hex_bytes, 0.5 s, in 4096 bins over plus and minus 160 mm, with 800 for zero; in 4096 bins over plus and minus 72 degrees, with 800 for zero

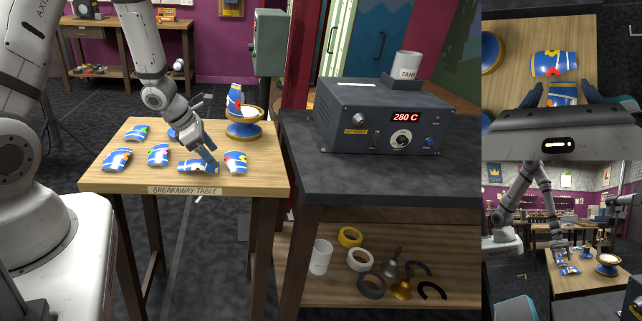R -61 418 714, 55 82 12, 13 6 -99, 76. Camera 465, 2 52 86, 100 -4 0

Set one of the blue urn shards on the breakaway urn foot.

7A180D94B8008008004E2
